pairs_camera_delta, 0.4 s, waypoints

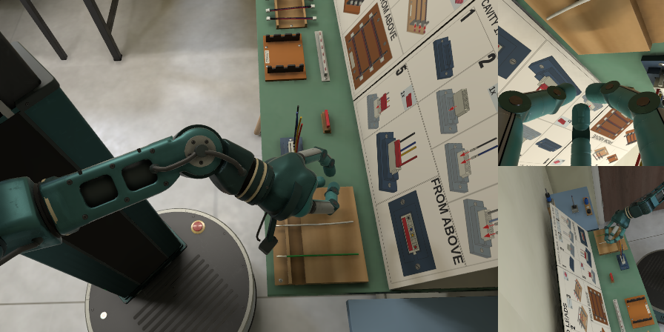R 127 24 597, 69 -5 73, -52 -74 44, 12, tips 0 -15 152, 12 7 152, -12 7 152. Base. Camera 1409, -5 -47 -88

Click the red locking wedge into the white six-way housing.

position x=+25 y=-8 z=+3 rotation rx=+5.6 ry=-7.7 rz=+25.5 grip=+1 thumb thumb_x=+0 thumb_y=+0 thumb_z=+0 index index_x=+0 index_y=+0 index_z=+0 middle middle_x=+1 middle_y=+0 middle_z=+0 | base forward=+0 left=+0 turn_left=+0.0
